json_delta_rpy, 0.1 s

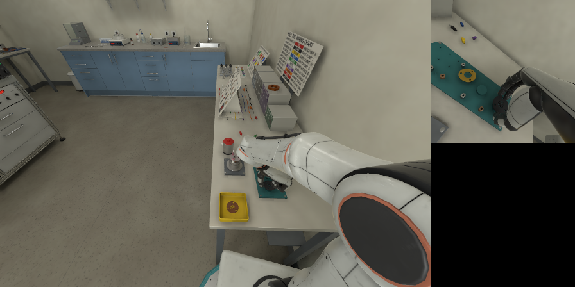R 478 21 48, 1 0 -100, 27 -96 0, 48, tips 21 30 177, 33 99 178, 9 100 178, -14 59 84, -31 58 76. Camera 22 176 682, 72 17 -68, 23 -97 0

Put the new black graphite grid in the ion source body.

{"arm": {"position": {"x": 2.2, "y": 3.9, "z": 19.8}, "rotation": {"roll": 0.0, "pitch": -0.1, "yaw": -0.4}, "grip": 0.24}}
